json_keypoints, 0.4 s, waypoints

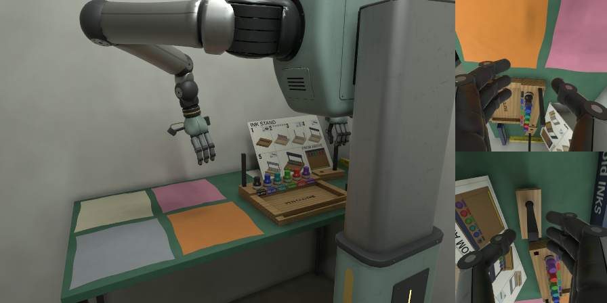R 475 -438 173, -5 1 -100, -99 13 5, 40, tips 0 -30 145, 23 28 146, 0 28 147, -23 28 147. L 445 224 214, 0 -17 -98, 100 -2 0, 54, tips 0 37 145, 23 -35 147, 0 -35 146, -23 -35 146. Base. Camera -478 554 490, 88 -41 -26, -43 -90 -3
{"right": {"points": [481.4, -439.2, 293.0, 505.3, -442.0, 171.7, 445.6, -434.4, 174.7], "thumb": [0.0, -29.8, 145.1], "index": [23.0, 28.0, 146.4], "middle": [0.0, 28.2, 146.6], "ring": [-23.0, 28.0, 146.8]}, "left": {"points": [445.2, 245.2, 332.2, 482.1, 223.8, 214.1, 407.8, 225.1, 214.0], "thumb": [0.0, 37.1, 144.9], "index": [23.0, -35.3, 146.6], "middle": [0.0, -35.0, 146.4], "ring": [-23.0, -34.8, 146.3]}, "base": [0.0, 0.0, 0.000]}

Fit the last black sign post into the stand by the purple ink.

{"right": {"points": [481.6, -439.6, 248.7, 505.8, -442.4, 127.4, 446.1, -434.8, 130.3], "thumb": [0.0, -30.2, 145.1], "index": [23.0, 28.1, 146.3], "middle": [0.0, 28.7, 146.2], "ring": [-23.0, 28.1, 146.7]}, "left": {"points": [445.1, 245.2, 331.9, 481.6, 223.8, 213.8, 408.1, 225.1, 213.7], "thumb": [0.0, 36.7, 144.9], "index": [23.0, -35.2, 146.3], "middle": [0.0, -34.6, 146.4], "ring": [-23.0, -34.7, 146.4]}, "base": [-0.1, 0.1, 0.000]}
